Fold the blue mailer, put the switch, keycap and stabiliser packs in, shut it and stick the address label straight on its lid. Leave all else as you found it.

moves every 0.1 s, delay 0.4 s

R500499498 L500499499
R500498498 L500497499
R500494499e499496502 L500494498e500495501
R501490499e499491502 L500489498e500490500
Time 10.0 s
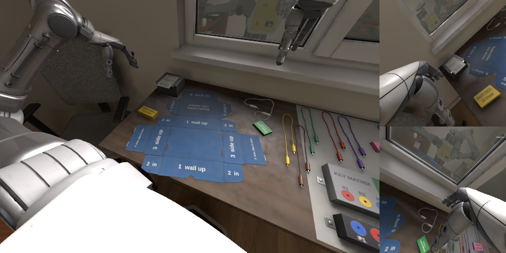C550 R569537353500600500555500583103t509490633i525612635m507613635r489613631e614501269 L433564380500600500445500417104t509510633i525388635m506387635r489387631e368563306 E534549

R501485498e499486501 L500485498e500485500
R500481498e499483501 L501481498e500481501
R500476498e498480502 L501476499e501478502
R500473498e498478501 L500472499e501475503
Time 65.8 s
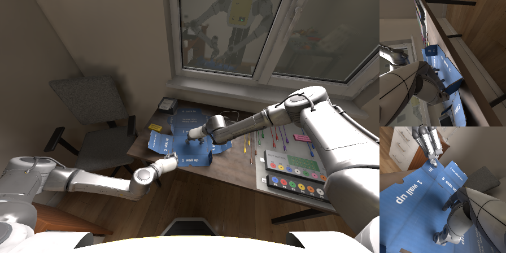C549 R508672366500599515400499505041t512510634i516587635m507547575r489544566e594567328 L473661336483554583401490486000t517460635i518443636m507453580r489456571e377600287 E500549

Rt500503500 L501499500499500500500t503471487i506530485m500500497r500500497
Rm500500502r500499502 L504497503495500500500t503471487m500500497r500499497
Ri501500501m500500502 L506495506490499499500t503471487m500500497r500499497e504487517
Rt500502501m500500502r500499502 L504494510486498499500t503471487i506529485m500500497r500499497e503479522
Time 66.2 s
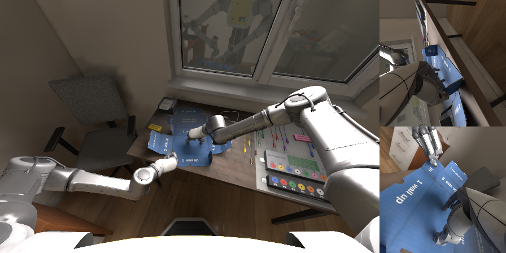C549 R508672366500599515400499505041t512510634i516587635m507547573r489545565e594567328 L474661336483554583401491486000t517459634i518445635m507453575r489456567e377600287 E500549

Ri501501501m500500502 L501493512483498498500t503470487m500500497e501473523
L500493513482498498500t503470486m500499497r500499498
Rt500504500i500499500 L500494514482498498500t503470486
Rt500506500i501496500m500500498r500501499 L500495515482498498500t503470486m500499499
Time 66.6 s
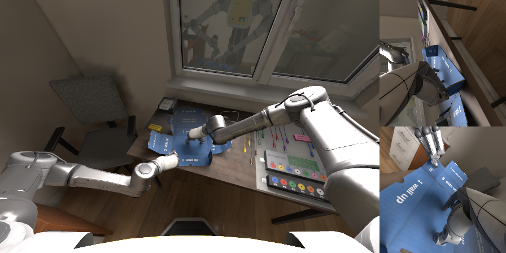C549 R508672366500599515400499505041t512510633i516587635m507547575r489544567e594566328 L475660338484562577401491487000t517459634i518446635m507453571r489455563e377598290 E500549

Rt500506500i501495500m500500497r500501497 L500496515481498498500t503470486
Rt500505500i501496500m500500497 L500497516480498497500t503470487
Rt500504500m500501497r500501497 L499498518480498497500t503470487
Rt500504500i501497500r500500499 L499500518480498498500t503470487i505527486
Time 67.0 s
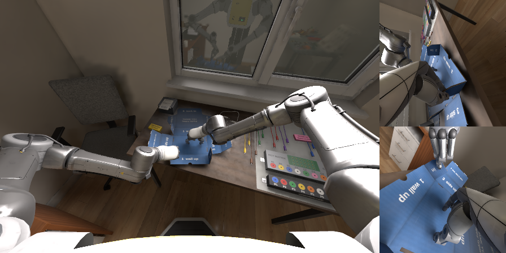C549 R508671366500599515400499506040t512511634i515588635m507547577r489544568e594566328 L475658342484580558401490487000t517460634i518447635m507452568r489454560e378586299 E500549

Rt500503500i502498500m501500500 L499502517480498498500t503470487
Rm500500502r500500501 L499504516480498498500t503470487
Rt500502500i501499500r500500502 L499505517484497498500t503470487
Rm500500502 L499507517491498499500t503470487
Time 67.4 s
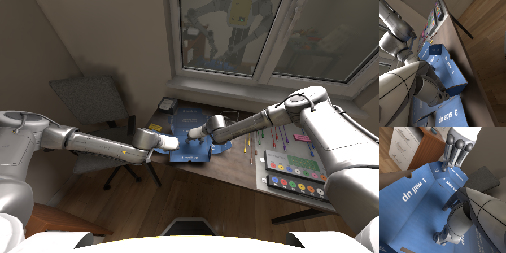C549 R508671366500599516400499506041t512510634i515588635m507548572r489545564e594567328 L475658347486593534401490487000t517460634i518447635m507452568r489454560e380572308 E500549

Ri501499501m500499502r500499502 L499510514t503470487
Rt500501501r500499502 L498512513t504470487i505527486
Rm500500502 L499515512t504470487e514502508
L499517510t504470486
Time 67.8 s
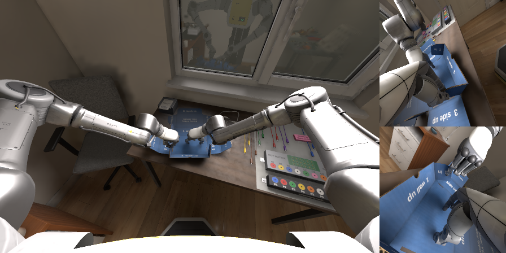C549 R508671366500599516400499506041t512511633i515588635m507548574r489545566e594567328 L475658353489599510401490486000t517460634i519447635m507452568r489454560e389556318 E500549

Rt500502500i501498500 L499516508t504469486i505526486
Rt500505500i501496500m500500499r500500499 Lt504469486
Rt500505500m500500497r500501498 L499508499t504469486
Rt500504500i501497500 L499506498t504469486
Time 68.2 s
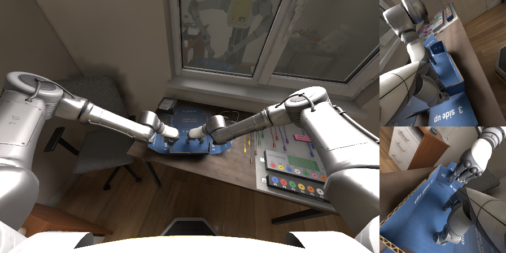C549 R508672366500599516400499506040t512511634i515588635m507547576r489544568e594567328 L475661357489599509401490486000t517460634i519448635m507452568r489454560e395553322 E500549

Rt500503500m500500498r500501498 Lt504469486
Ri501498500r500500499 Lt504469486
Rt500502500i501499500m500500501r500500501 Lt502479492i503517492
Rt500501500i501500500m500500502r500499502 Lt501495499i501504499
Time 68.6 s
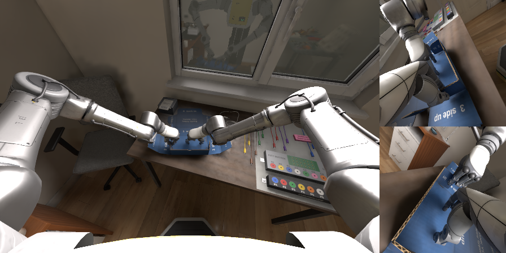C549 R508672366500599516400499506040t512511634i515588635m507547575r489544566e594567327 L475664360489599509401490486000t517460634i519448635m507452568r489454560e397554323 E500549

Rr500499502 Lt500501500i500499500
Rm500500502r500499502
Rt500500501i501500501m500500502r500500502 Lt500500499
Rm500500502 Lt500499499i499497500
Rr500500501 Lt500501499i499493500
Rt500501500i501500500 Lt500503499i498485500m500501504r500501504
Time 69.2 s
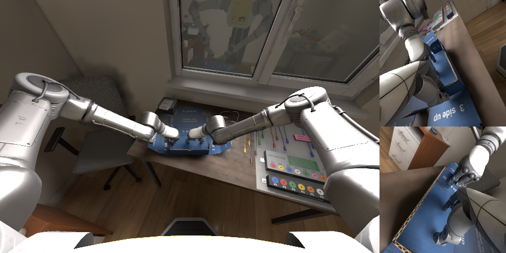C549 R508672366500599516400499506041t512511633i515588635m507547575r489544567e594567327 L475665360489599509401490486000t517461635i519446635m507452568r489454560e397555323 E500549

Rt500503500i501498500m500500499 Lt499507499i498479500m500502508r500501506
Rt500504500i501497500m500500498r500500498 Lt498509500m500501508r500501506
Rt500503500i501498500m500500497 Lt499506500i499491501m500500504r500501506
Ri501499500 Lt500502500m500500502r500501505
